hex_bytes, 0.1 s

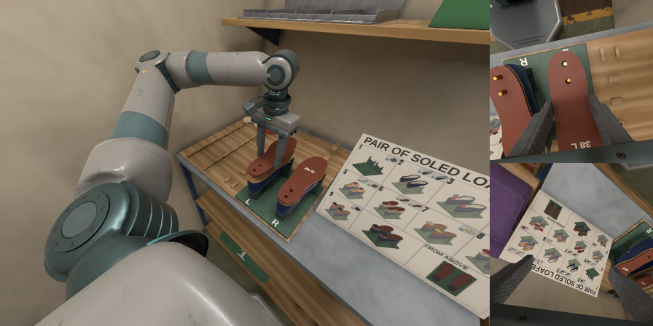R 406 154 31, 14 84 53, -97 0 26, 128. L 77 361 400, 0 100 0, -70 0 72, 60. Base. Camera 541, 0 69 72, 100 0 0

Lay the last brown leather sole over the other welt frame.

8008008008008008000007FD80580D8008047F2922800800800
